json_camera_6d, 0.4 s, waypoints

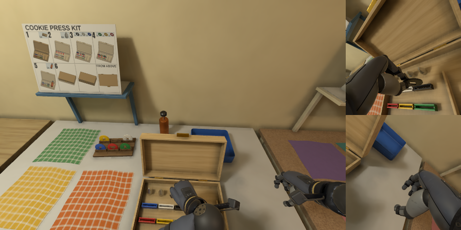R 379 275 517, 0 79 61, 3 -61 79, 27, tips 15 18 124, 15 76 125, 6 44 75, -10 40 66, -22 39 59. L 36 313 552, -16 71 68, 28 70 -66, 0, tips 17 -39 125, 20 -51 126, 6 -45 63, -10 -43 56, -22 -42 51. Base. Head 1 38. Camera 689, 0 -79 -62
{"right": {"position": [0.379, 0.275, 0.517], "rotation": [-1.000, -0.018, 0.019, 0.026, -0.614, 0.789], "gripper": 0.027, "thumb": [0.015, 0.018, 0.124], "index": [0.015, 0.076, 0.125], "middle": [0.006, 0.044, 0.075], "ring": [-0.010, 0.040, 0.066], "little": [-0.022, 0.039, 0.059]}, "left": {"position": [0.036, 0.313, 0.552], "rotation": [0.945, -0.088, 0.314, 0.284, 0.696, -0.660], "gripper": 0.000, "thumb": [0.017, -0.039, 0.125], "index": [0.020, -0.051, 0.126], "middle": [0.006, -0.045, 0.063], "ring": [-0.010, -0.043, 0.056], "little": [-0.022, -0.042, 0.051]}, "base": [0.000, 0.000, 0.000], "head": [0.026, 0.667]}

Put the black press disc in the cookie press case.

{"right": {"position": [0.379, 0.275, 0.517], "rotation": [-1.000, -0.018, 0.019, 0.026, -0.614, 0.789], "gripper": 0.027, "thumb": [0.015, 0.018, 0.124], "index": [0.015, 0.075, 0.125], "middle": [0.006, 0.044, 0.075], "ring": [-0.010, 0.040, 0.066], "little": [-0.021, 0.039, 0.059]}, "left": {"position": [0.035, 0.320, 0.557], "rotation": [0.946, -0.092, 0.310, 0.284, 0.694, -0.662], "gripper": 0.000, "thumb": [0.023, -0.058, 0.117], "index": [0.019, -0.034, 0.119], "middle": [0.006, -0.045, 0.063], "ring": [-0.011, -0.043, 0.055], "little": [-0.022, -0.042, 0.051]}, "base": [0.000, 0.000, 0.000], "head": [0.026, 0.667]}
